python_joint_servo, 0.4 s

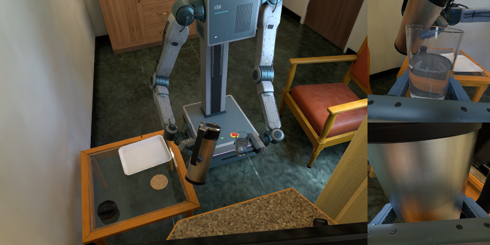R joints -1 26 83 -78 37 -120, 611 -335 679, 80 55 -24, 57 -57 59, 101. L joints 25 -12 38 76 -80 64, 561 -121 606, -5 -99 -11, -100 5 0, 61. Torso joints 660. Camera 1348 -585 1692, -69 16 -70, 28 96 -6
right.servo_j([-0.011, 0.454, 1.457, -1.365, 0.647, -2.097])
right.gripper.move(0.101)
left.servo_j([0.443, -0.217, 0.656, 1.318, -1.399, 1.124])
left.gripper.move(0.061)
torso.move(0.660)

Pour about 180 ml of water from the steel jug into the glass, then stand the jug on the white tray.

right.servo_j([-0.200, 0.613, 1.496, -1.014, 0.592, -2.189])
right.gripper.move(0.090)
left.servo_j([0.439, -0.217, 0.665, 1.318, -1.401, 1.127])
left.gripper.move(0.051)
